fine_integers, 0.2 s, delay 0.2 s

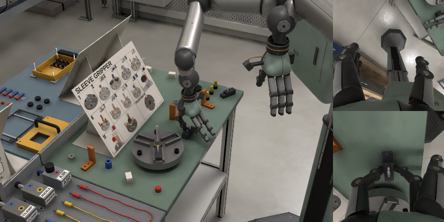R 444 -223 31, -2 1 -100, -67 75 3, 17, tips 0 -18 144, 23 95 136, 0 17 146, -23 95 136. L 311 129 399, 0 0 -100, 0 -100 0, 126, tips 0 76 145, 23 -74 147, 0 -74 147, -23 -74 147. Base. Camera 852 1096 1119, -19 -79 -59, -97 24 -1
44425,-22277,3073,11130,-29201,-341,1746,0,-1829,14420,2303,9454,13608,0,1687,14622,-2303,9465,13599,31098,12935,39944,31411,13,-40,12610,0,7575,14486,2303,-7408,14653,0,-7408,14653,-2303,-7408,14653,0,0,0

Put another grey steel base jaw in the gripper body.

46788,-21574,10199,8538,-30091,-384,299,0,333,13401,2303,8652,14136,0,-1727,12714,-2303,8866,14016,31060,12928,39956,31413,12,-29,12610,0,7575,14485,2303,-7410,14652,0,-7410,14652,-2303,-7409,14652,-3,-9,0
